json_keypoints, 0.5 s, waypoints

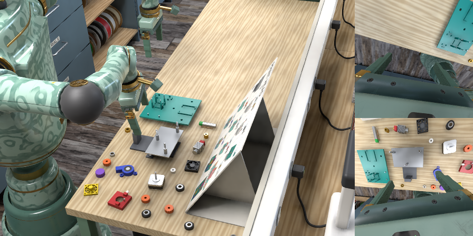R 407 -92 153, 14 12 -98, -15 -98 -14, 110. L 432 317 151, 1 0 -100, -29 -96 0, 110. Base. Camera 563 -1274 1055, -3 79 -61, 100 -1 -6
{"right": {"points": [390.0, -106.5, 271.1, 416.2, -28.6, 162.1, 396.9, -155.9, 144.1]}, "left": {"points": [430.9, 317.0, 270.9, 412.9, 254.9, 150.7, 450.9, 379.2, 151.1]}, "base": [0.0, 0.0, 0.000]}

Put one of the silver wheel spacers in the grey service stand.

{"right": {"points": [370.6, -107.3, 270.3, 394.5, -45.4, 151.0, 348.8, -167.1, 149.6]}, "left": {"points": [431.0, 316.8, 271.0, 412.9, 254.8, 150.8, 450.9, 379.1, 151.2]}}
